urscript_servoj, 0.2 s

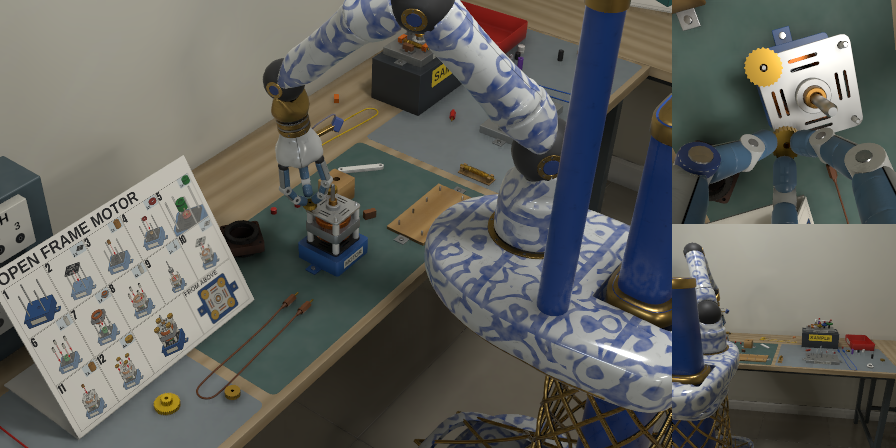R joints -40 34 -24 105 12 52 -125, 459 137 146, -11 -10 -99, -71 71 0, 12, tips 0 -15 147, 12 7 147, -11 7 146. Torso joints 581. Base. Camera -522 1297 1257, 49 -62 -61, -79 -62 0
servoj([-0.6928, 0.5969, -0.4223, 1.8359, 0.2176, 0.9008, -2.1819])
rq_move(234)
set_thumb([0.000, -0.015, 0.147])
set_index([0.012, 0.007, 0.147])
set_middle([-0.011, 0.007, 0.146])
set_torso([0.581])
set_base([0.000, 0.000, 0.0000])

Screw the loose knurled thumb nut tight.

servoj([-0.7819, 0.6411, -0.5428, 1.8373, 0.3176, 0.9070, -1.8071])
rq_move(232)
set_index([0.013, 0.007, 0.147])
set_middle([-0.012, 0.007, 0.147])
set_base([0.000, 0.000, -0.0002])
